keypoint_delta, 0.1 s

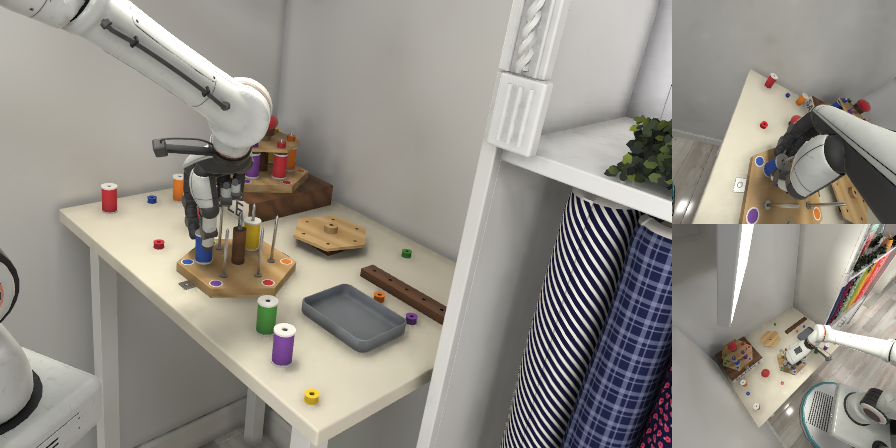R -173 512 1049, 2 100 2, -39 -1 92, 22, tips 21 42 177, 34 86 178, 8 85 178, -15 61 80, -31 60 73. Camera 587, 5 41 91, 99 -12 0

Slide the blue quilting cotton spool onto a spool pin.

R500500500495500512506500486t500502500i500500500m500499500r500500500l501500500
